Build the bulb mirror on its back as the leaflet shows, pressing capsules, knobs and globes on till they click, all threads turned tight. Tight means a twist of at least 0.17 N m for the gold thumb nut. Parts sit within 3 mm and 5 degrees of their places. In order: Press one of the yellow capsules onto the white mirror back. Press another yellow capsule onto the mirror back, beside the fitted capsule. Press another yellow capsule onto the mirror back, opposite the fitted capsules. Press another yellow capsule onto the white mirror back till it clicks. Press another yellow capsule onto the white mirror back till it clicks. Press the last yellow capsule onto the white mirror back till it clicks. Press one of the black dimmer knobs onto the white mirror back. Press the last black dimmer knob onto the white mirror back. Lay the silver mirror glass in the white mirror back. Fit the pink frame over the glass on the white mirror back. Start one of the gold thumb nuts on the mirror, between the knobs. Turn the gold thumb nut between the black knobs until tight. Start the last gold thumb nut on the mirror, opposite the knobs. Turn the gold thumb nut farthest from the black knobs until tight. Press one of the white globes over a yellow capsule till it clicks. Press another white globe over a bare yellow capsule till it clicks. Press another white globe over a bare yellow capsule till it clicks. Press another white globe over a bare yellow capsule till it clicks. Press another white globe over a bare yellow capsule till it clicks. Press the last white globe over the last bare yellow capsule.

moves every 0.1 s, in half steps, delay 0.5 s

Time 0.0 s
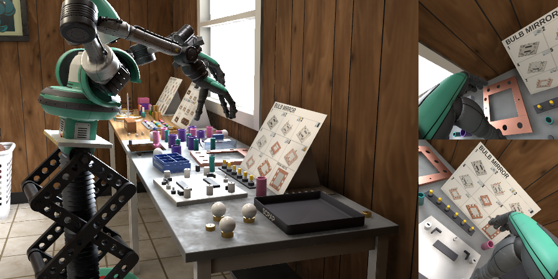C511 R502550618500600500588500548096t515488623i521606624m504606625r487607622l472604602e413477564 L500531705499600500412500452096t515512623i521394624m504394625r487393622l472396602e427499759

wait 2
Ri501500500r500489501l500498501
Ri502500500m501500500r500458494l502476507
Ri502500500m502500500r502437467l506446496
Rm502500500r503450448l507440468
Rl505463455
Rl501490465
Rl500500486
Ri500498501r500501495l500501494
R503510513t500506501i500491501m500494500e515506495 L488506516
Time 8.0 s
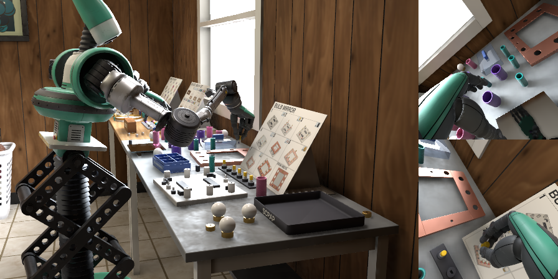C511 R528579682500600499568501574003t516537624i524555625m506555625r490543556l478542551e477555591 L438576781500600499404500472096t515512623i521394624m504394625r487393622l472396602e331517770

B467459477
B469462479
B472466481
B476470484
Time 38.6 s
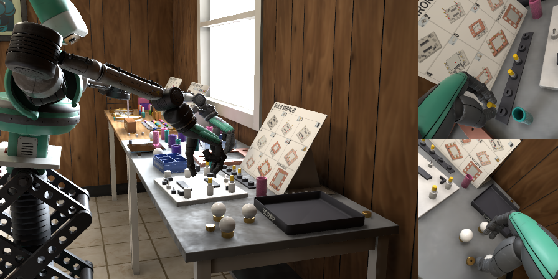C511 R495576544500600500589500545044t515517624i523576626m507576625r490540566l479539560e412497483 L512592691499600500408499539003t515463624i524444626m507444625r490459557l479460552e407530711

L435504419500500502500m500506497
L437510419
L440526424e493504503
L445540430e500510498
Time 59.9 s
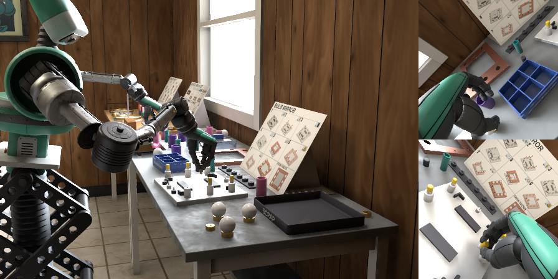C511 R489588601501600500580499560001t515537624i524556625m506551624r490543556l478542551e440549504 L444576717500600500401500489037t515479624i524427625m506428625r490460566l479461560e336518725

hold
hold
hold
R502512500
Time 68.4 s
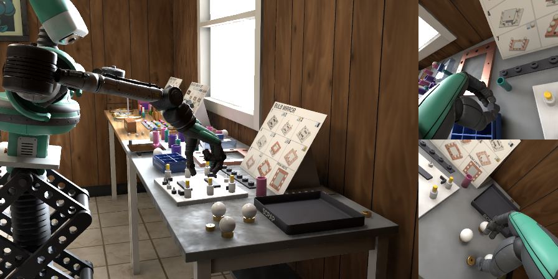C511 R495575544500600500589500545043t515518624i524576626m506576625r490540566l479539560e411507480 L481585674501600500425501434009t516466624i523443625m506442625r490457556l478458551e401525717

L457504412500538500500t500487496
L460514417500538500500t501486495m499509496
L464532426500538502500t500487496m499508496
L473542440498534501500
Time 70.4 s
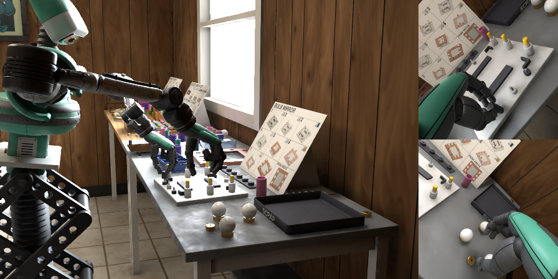C511 R495575544500600500590500545043t515518624i524576626m506576625r490540566l479539560e411507480 L461599627500600500400500502009t515466624i523442625m506442625r490457556l478458551e410532708

L500506502t501481493i499508497m500510495
L500512500
R500500500 L500518500
L500524502
L500526502
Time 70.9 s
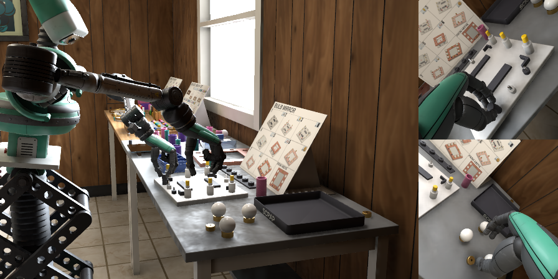C511 R495575544500600500589500545043t515518624i524576626m506576625r490540566l479539560e411507480 L461600627500600500400500502009t515466624i524443625m506442625r490457556l478458551e410533708

hold
L498518501
L498508501
L498502501
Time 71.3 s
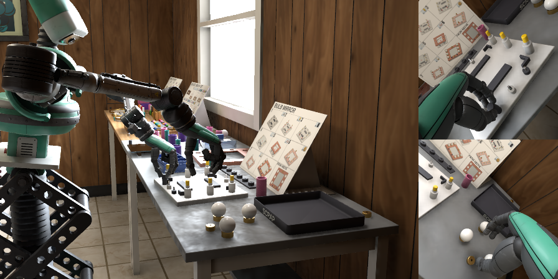C511 R495575544500600500589500545043t515518624i524576626m506576625r490540566l479539560e411507480 L461601627501600500400501502008t515467624i524444624m506443624r490457556l478458551e410533708

L500498502
L500496502
L500496500
Lt501486496i498504498m500507497
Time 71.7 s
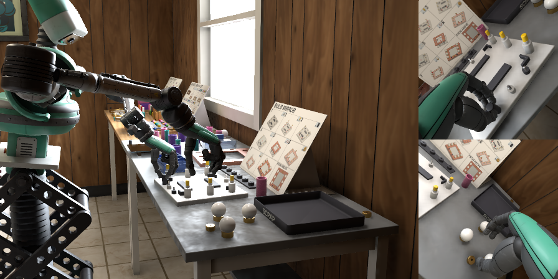C511 R495575544500600500589500545043t515518624i524576626m506576625r490540566l479539560e411507480 L461601627501600500400501502008t515467624i524444624m506443624r490457556l478458551e410533708

Lt501484495i498505498m500508497
Lt501482494i498507497m500509496
L500498500t500491497i499504499m500505498
L500500500t500500499i501500500m499500500
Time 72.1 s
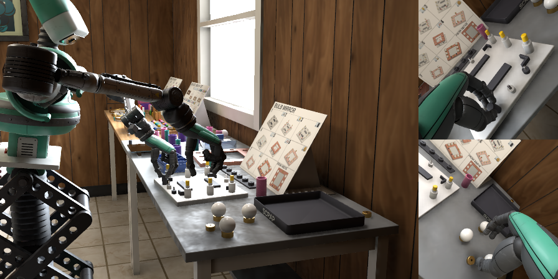C511 R495575544500600500589500545043t515518624i524576626m506576625r490540566l479539560e411507480 L461601627500600500400500502009t515467624i524444624m506443625r490457556l478458551e410533708

Lt500501500i500499500m500499500
L500498502t500501500i500498500m500498500
L500486502t500501500i500498500m500498500
L500470500t500502500i500497500m500497500
L494456517500496500500t500508500i500491500m500491500r500501504l501502502e491472514
L485450548500490500500t500507500i500491500m500491500l500501502
L478450575500484500500r500502507l500501504
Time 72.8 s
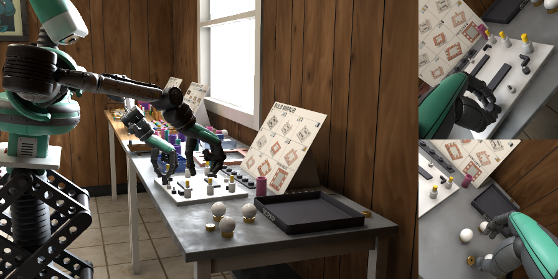C511 R495575544500600500589500545043t515518624i524576626m506576625r490540566l479539560e411507480 L461600627500600500400500502013t515469624i524442625m506441625r490457556l478458551e410533708

L476458595500480500500t500501500i500497501r500501504l500501503
L477472606501478502500l501502505e415474554
L483486609501478502500r500500502l501501504e409478548
L485494609500480500500l501501503e403486539
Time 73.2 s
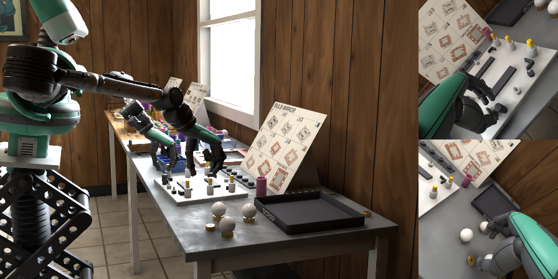C511 R495575544500600500589500545043t515518624i524576626m506576625r490540566l479539560e411507480 L460592632501600500400501498027t515475624i524434625m506433625r490458559l478459552e407528712

L484498611500480500500r500500502l500500502e398490534
L484500613500478500500r500500502l500500501e402492522
L484500613500478502500
L484500611501480502500
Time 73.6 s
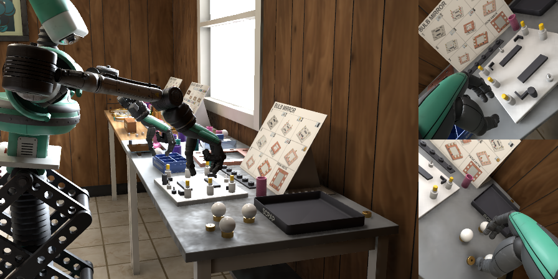C511 R495575544500600500589500545043t515518624i524576626m506576625r490540566l479539560e411507480 L455586654500600500402500483031t515476624i524431626m506431625r490459563l479461558e388523724

L484500611502480500500
L484500611500480500500
L484500611500480500500
L482500611500480500500
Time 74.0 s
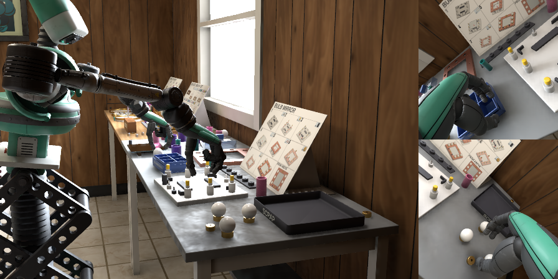C511 R495575544500600500589500545043t515518624i524576626m506576625r490540566l479539560e411507480 L451585678500600499405500467031t515476624i524431626m506431625r490460566l479461559e367521729

L478500612502478500500
L472500611502478500500
L469500608500480500500
L463498604500480498500e453498489
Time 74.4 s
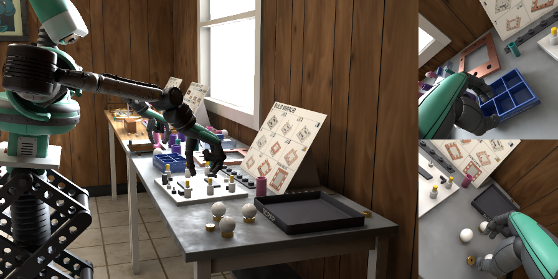C511 R495575544500600500589500545043t515518624i524576626m506576625r490540566l479539560e411507480 L448585702500600499411500454031t515476624i524431626m506431625r490460566l479461559e350520729

L457498603500478498500e456502488
L454500602500478500500e462504487
L452498602500480500500
L448500601502480500500
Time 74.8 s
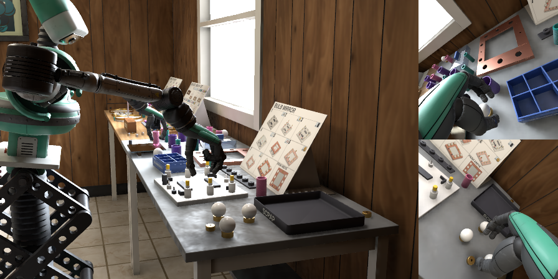C511 R495575544500600500589500545043t515518624i524576626m506576625r490540566l479539560e411507480 L442586725500600500419499441031t515476624i524431626m506431625r490460566l479461559e340519726

L448500601502480500500
L448500599500480500500
L448500599500478500500
L446500600500478500500e493502496
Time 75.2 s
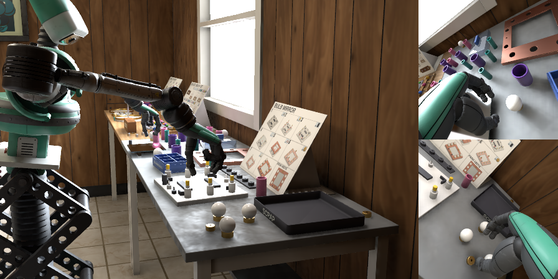C511 R495575544500600500589500545043t515518624i524576626m506576625r490540566l479539560e411507480 L432586748500600499430500429031t515476624i524431626m506431625r490460566l479461559e331519723

L448498601502480500500e498508500
L448504599502480500500
L450510599500478500500
L452522600500478500500
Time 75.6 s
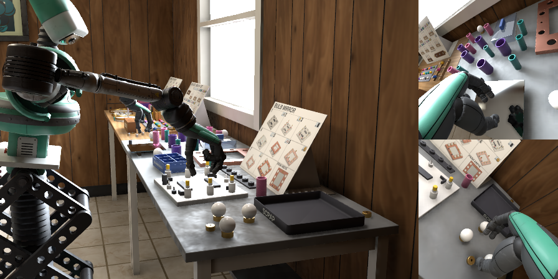C511 R495575544500600500589500545043t515518624i524576626m506576625r490540566l479539560e411507480 L421586769500600499441499419031t515476624i524431626m506431625r490460566l479461559e327518722

L457530597502478500500
L462542594502478500500
L466554593502478500500
L471556580502480500500
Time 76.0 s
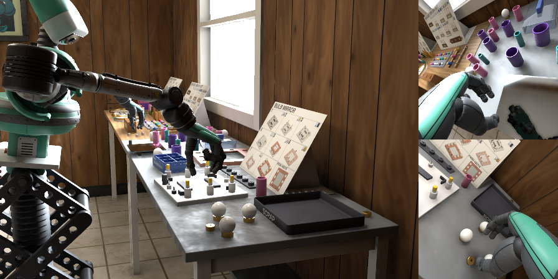C511 R495575544500600500589500545043t515518624i524576626m506576625r490540566l479539560e411507480 L408587793500600499457499410031t515476624i524431626m506431625r490460566l479461559e329519722

L479548563502484500500
L489532540502490500500
L496514518
hold
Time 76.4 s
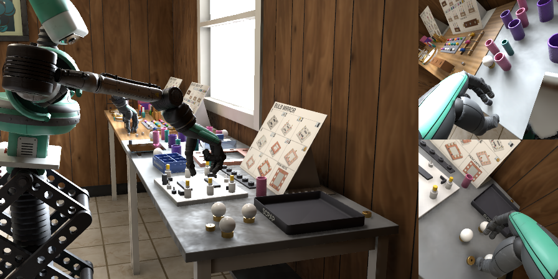C511 R495575544500600500589500545043t515518624i524576626m506576625r490540566l479539560e411507480 L400595811500600499470499405031t515476624i524431626m506431625r490460566l479461559e340520727

hold
hold
L502514500t500495500i500506500m500505500
L503524503
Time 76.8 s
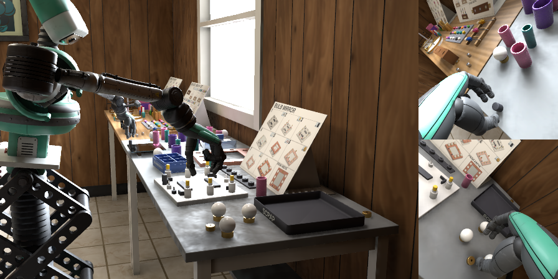C511 R495575544500600500589500545043t515518624i524576626m506576625r490540566l479539560e411507480 L397602820500600499477499403031t515476624i524431626m506431625r490460566l479461559e351523729

L503526503i500507500m500505500
L500522500t500496500i500507500m500505500
L500514500i500506499m500505500
Lt500496500i500507499m500505500
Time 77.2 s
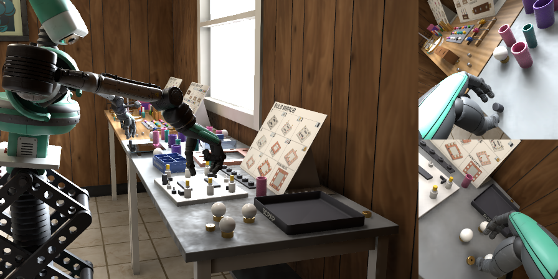C511 R495575544500600500589500545043t515518624i524576626m506576625r490540566l479539560e411507480 L397603820500600500477500403028t515475624i524432626m506432625r490460566l479461559e352523729

Lt500496500i500506500m500505500
L500498500t500501500i499501500m500505500
Lt500496499i499501499m500502499
Lt501488497i498504498m500504498r500500498l500500498
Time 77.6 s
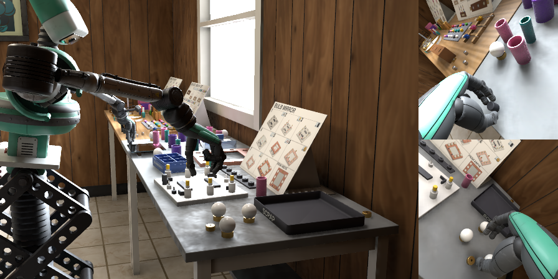C511 R495575544500600500589500545043t515518624i524576626m506576625r490540566l479539560e411507480 L397608821500600500477500403015t515470624i524441626m506439625r490459566l479461559e355525729

Lt501483495i499506498m500504497r500500497l501500497
Lt501486496m500505497
L500498500t501486496i499508498m500507497r500500497l501499497
L500488500i498508497m500508497r500500497
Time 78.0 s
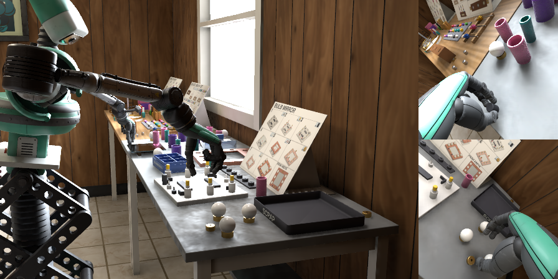C511 R495575544500600500589500545043t515518624i524576626m506576625r490540566l479539560e411507480 L397608821500600500477500403012t515470625i524444625m506443626r490460566l479461559e355525729

L501474494l500500498
L509458471500506500500t501486495m499508496r500500497l500500498
L518446442500512500500t501485495l500500498
L524440423500516500500t501483494i498508497m499509496r500499497l500499498
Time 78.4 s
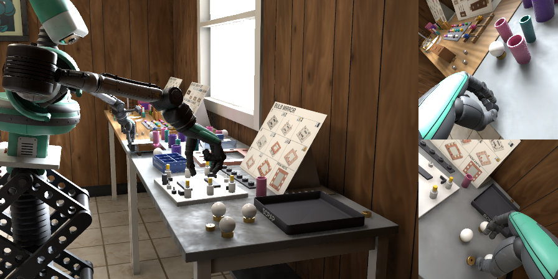C511 R495575544500600500589500545043t515518624i524576626m506576625r490540566l479539560e411507480 L397608821500600500477500403009t515467624i524444626m506441625r490460562l479461556e355525729

L526438414500518500500t502482494i498509497l500499498
L530446408500520500500t502480493i498510496m500510495e429496477
L531458404498520500500t502481493r499499499l500499499e440502476
L533470401498520500500e454502479
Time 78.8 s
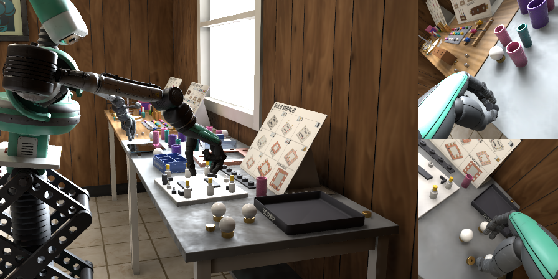C511 R495575544500600500589500545043t515518624i524576626m506576625r490540566l479539560e411507480 L399600815500600500473500404009t515467624i524445625m506442625r491460559l479460553e345521728

L534478397498520501500r499499499
L533488395498520501500
L533496395498518500500
L535500395498518500500
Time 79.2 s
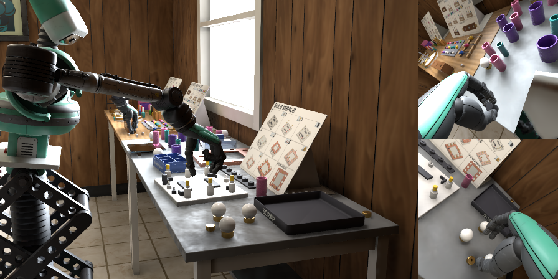C511 R495576544500600500589500545043t515518624i524576626m506576625r490540566l479539560e411507480 L406589796500600501460501408008t515467624i524445625m506442625r490459557l478459551e330520723

L535502395498518501500e493504496
L535502395498518501500
L535500395498518500500
L533504395498518501500
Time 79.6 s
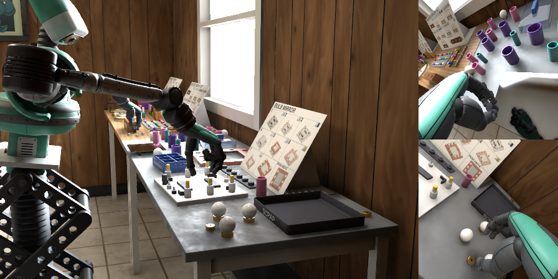C511 R495575544500600500589500545043t515518624i524576626m506576625r490540566l479539560e411507480 L413585774500600501448501414008t515467624i524445625m506442625r490458556l478458551e323519719

L535500395498518501500
L535500395498520500500e516504510
L532500397500518500500e526510512
L532500397500518500500
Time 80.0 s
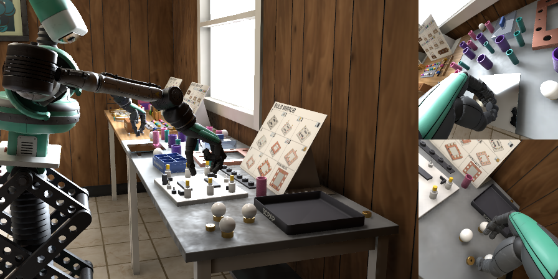C511 R495575544500600500589500545043t515518624i524576626m506576625r490540566l479539560e411507480 L420586752500600501438501422008t515467624i524445625m506442625r490458556l478458551e322519719

L534500397500518500500
L534500397498518500500
L532502397498518501500
L532500397500518502500
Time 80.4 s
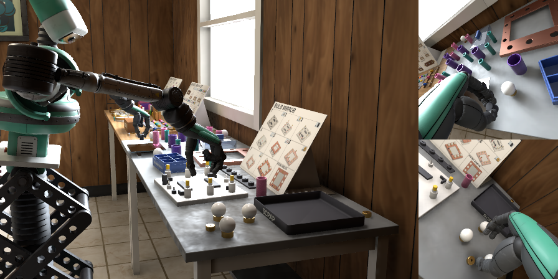C511 R495575544500600500589500545043t515518624i524576626m506576625r490540566l479539560e411507480 L428586729500600501428500431008t515467624i524445625m506442625r490458556l478458551e326519721

L534500397500518500500
L534500397498518500500
L534498397498518500500e601502509
L532500397500518500500
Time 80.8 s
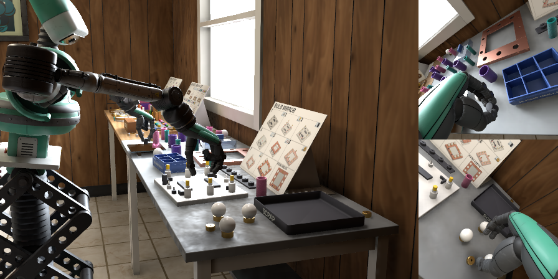C511 R495575544500600500589500545043t515518624i524576626m506576625r490540566l479539560e411507480 L435586707500600500419500441008t515467624i524445625m506442625r490458556l478458551e338520726

L534498399500518500500
L532500397500518500500
L532500397500518500500
L534500397500518500500e611506462
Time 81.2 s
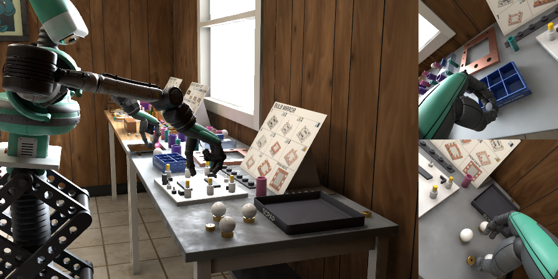C511 R495575544500600500590500545043t515518624i524576626m506576625r490540566l479539560e411507480 L443586685500600500412500453008t515467624i524445625m506442625r490458556l478458551e358521729

L534500397498518500500e606504453
L532498397498518500500e600506443
L532498397500518500500e595506436
L534498397500518500500
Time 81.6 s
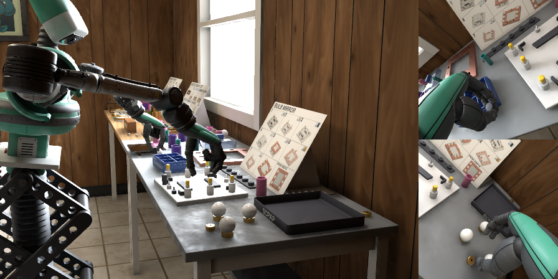C511 R495575544500600500590500545043t515518624i524576626m506576625r490540566l479539560e411507480 L450586663500600500406500465008t515467624i524445625m506442625r490458556l478458551e382523726

L532500397498518500500
L532506399498518500500
L532512399499518498500e561510422
L533524403499518498500e553512422
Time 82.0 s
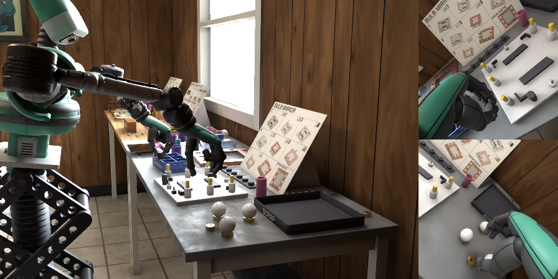C511 R495575544500600500589500545043t515518624i524576626m506576625r490540566l479539560e411507480 L458586640499600501403500477008t515467624i524445625m506442625r490458556l478458551e404524714

L531536411500518500500e542520426
L523540429500514500500i498508497r500499500e526524440
L515534452499510498500e516520459
L507520477499506498500
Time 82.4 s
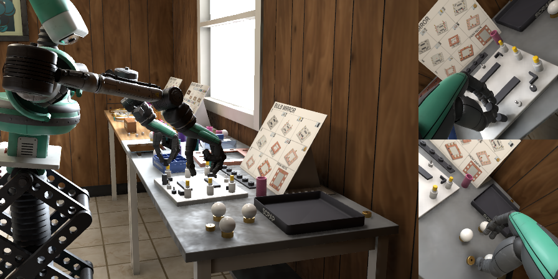C511 R495575544500600500590500545043t515518624i524576626m506576625r490540566l479539560e411507480 L465587618499600500400499491008t515467624i524445625m506442625r490458556l478458551e420526698

hold
hold
hold
L502512500
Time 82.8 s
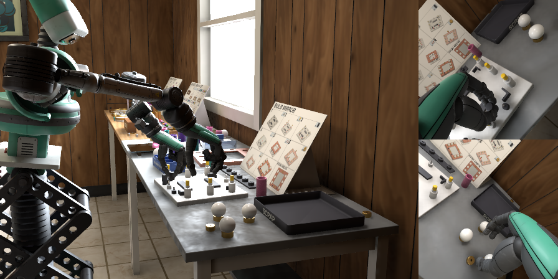C511 R495575544500600500589500545043t515518624i524576626m506576625r490540566l479539560e411507480 L470595602499600501400499501008t515467624i524445625m506442625r490457556l478458551e427530685

L504522499
L504524501
L502520500
L500512500
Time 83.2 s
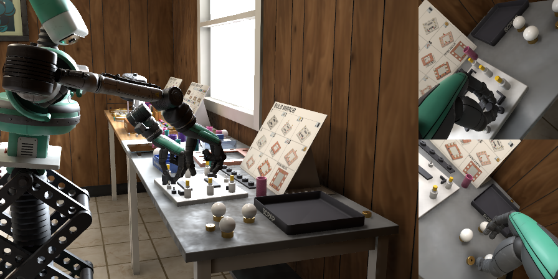C511 R495575544500600500589500545043t515518624i524576626m506576625r490540566l479539560e411507480 L470596601500600500400500502008t515467624i524445625m506442625r490457556l478458551e427531685

L500504500
hold
hold
L500508502
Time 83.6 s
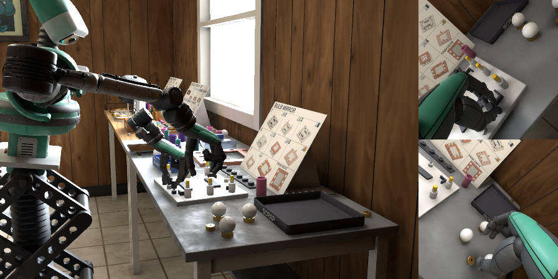C511 R495575544500600500589500545043t515518624i524576626m506576625r490540566l479539560e411507480 L471601601500600500400500502008t515467624i524445625m506442625r490457556l478458551e427533684

L501516502
L501522502
L500526502
hold
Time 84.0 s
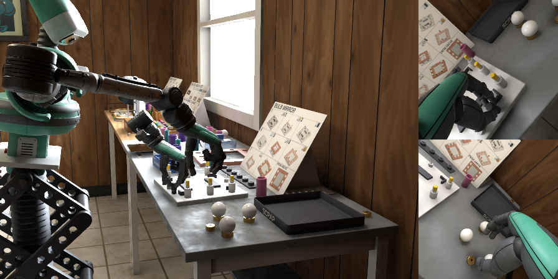C511 R495575544500600500589500545043t515518624i524576626m506576625r490540566l479539560e411507480 L471601601500600500400500502008t515467624i524445625m506442625r490457556l478458551e427534684

hold
L500512502
L500504502
L500498502
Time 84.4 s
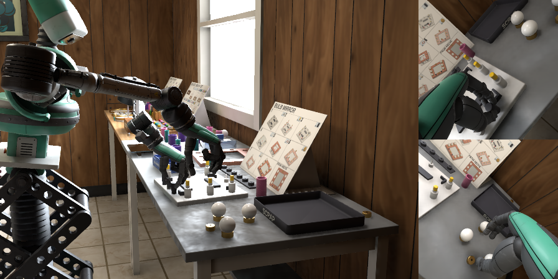C511 R494575544500600500589500545043t515518624i524576626m506576625r490540566l479539560e411507480 L471602601501600500400501502008t515468624i524446625m506443624r490457556l478458551e426535684

L500496502
L500496502i498508497
hold
hold
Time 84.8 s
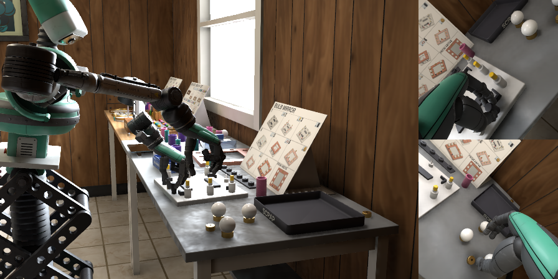C511 R495575544500600500589500545043t515518624i524576626m506576625r490540566l479539560e411507480 L471602601500600500400500502008t515468624i524447625m506443624r490457556l478458551e426535684

L500500500t500490497i499504498m500505498
Lt499500500i499500500m500501500
L500498502t500501500i500499500m500499500
L500494502t500501500i500498500m500498500e502490500
L500478500t500501500i500498500m500498500e502482500
L499462506500498500500t500502500i500498500m500497500e501480506
L488452532500486498500t500508500i500488500m500492500r500501502l500502502e494478525
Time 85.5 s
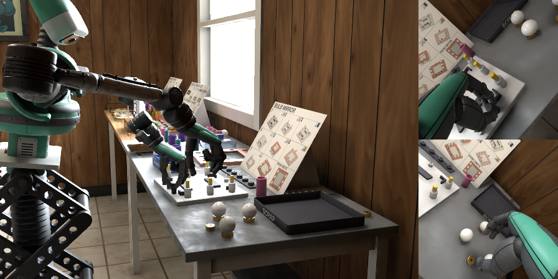C511 R495575544500600500589500545043t515518624i524576626m506576625r490540566l479539560e411507480 L471602601500600500400500502010t516469624i524446625m506442625r490457556l478458551e426535684

L477454562501474494500i500487500m500491500r500503504l501503503e484480543
L474460584502466492500t499504500m500493501r500502506l501502505e475482554
L469472596502464492500r500501503e468488558
L466486603504462493500m500498500r500500502e464494559
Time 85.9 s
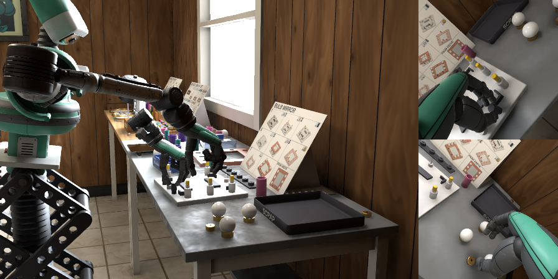C511 R495575544500600500589500545043t515518624i524576626m506576625r490540566l479539560e411507480 L471597602500600500400500502014t516470624i524443625m506440625r490457556l478458551e427531684

L465496607506462493500m500499500r500500502l500500502e458498556
L467500607506462493500e454500555
L466502609506462493500r500500502l500500502e450498554
L464502609506462493500r500500502e447498551
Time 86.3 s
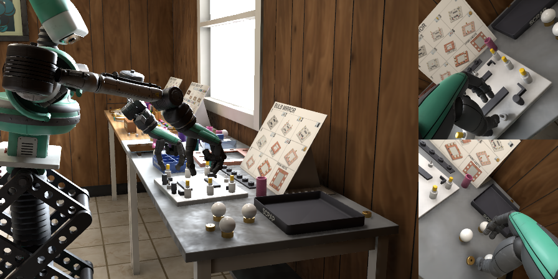C511 R495575544500600500589500545043t515518624i524576626m506576625r490540566l479539560e411507480 L466589618505600501402505479032t515477624i524430625m506431625r490460562l479461556e421528696

L464500609506460493500r500500502l500500502e444498548
L467502607505460495500e440500546
L467502607506462493500r500500501e434498544
L466502609506462493500l501500500e431496539
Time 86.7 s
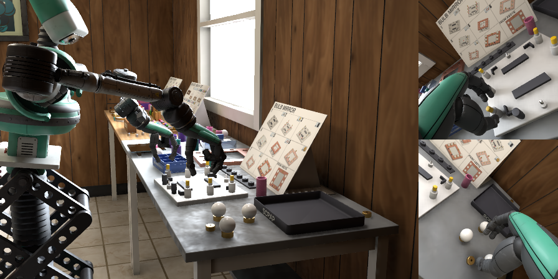C511 R495576544500600500589500545043t515518624i524576626m506576625r490540566l479539560e411507480 L459588641510599507412512453032t515477624i524430625m506430625r490460564l478461558e411527708

L464502609508462494500e430496537
L467502607507462496500e434496528
L469500606509462498500e437494524
L469500606509462498500e438494520
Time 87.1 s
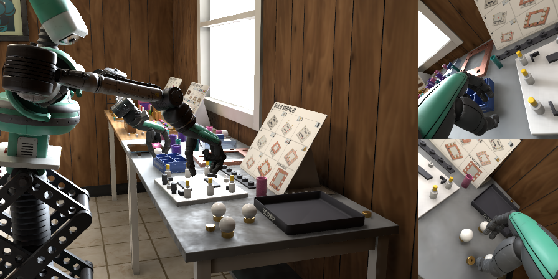C511 R495575544500600500589500545043t515518624i524576626m506576625r490540566l479539560e411507480 L452588664512598513430518431032t515477624i524430625m506430625r490460566l478461560e398527719

L467500605509462498500e439494516
L467500605511462498500e443494513
L469500606510462500500e451494509
L469500606510462500500e455496506
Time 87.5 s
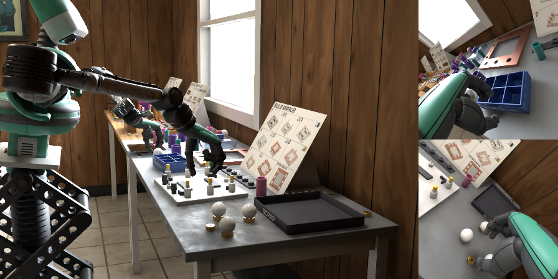C511 R495575544500600500589500545043t515518624i524576626m506576625r490540566l479539560e411507480 L444589688511597521452524415032t515477624i524430625m506430625r490460566l479461560e382526726

L469500606509462498500e458494505
L469502606509462498500e467494502
L469500606511462498500
L469500606511464498500
